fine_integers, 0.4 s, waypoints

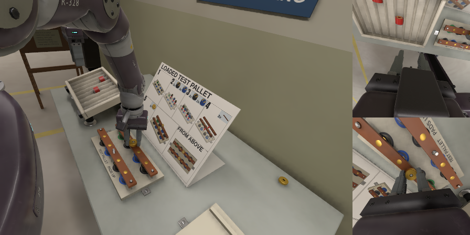R 391 134 66, -1 -1 -100, -83 56 0, 29. L 319 442 266, 1 0 -100, 0 -100 0, 40. Base. Camera 192 -302 514, 54 61 -57, 79 -60 11
39082,13382,6624,14697,-27650,47,2888,31902,44159,26555,31413,47,117,4017,0,0,0

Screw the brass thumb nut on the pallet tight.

39857,13567,6661,1406,-31523,-67,2472,32065,44161,26502,31411,48,97,4017,-10,1,1
